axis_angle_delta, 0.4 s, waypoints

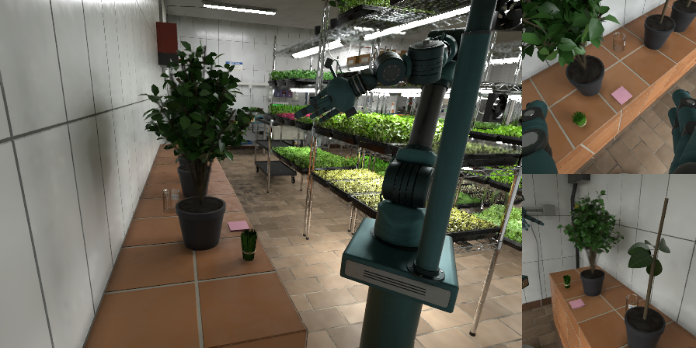R 322 122 469, 85 9 -52, 10 -99 0, 126, tips 0 -76 144, 35 100 131, 12 74 147, -12 74 147, -35 100 131. Camera -4 971 522, 47 -84 -27, -86 -50 4

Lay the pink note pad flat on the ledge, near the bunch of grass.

position: 0.8 -0.1 -0.9; gripper: 12.0; thumb: 0.0 0.7 0.0; index: 0.0 0.2 -0.2; middle: 0.0 -0.7 0.0; ring: 0.0 -0.7 0.0; little: 0.0 0.2 -0.2
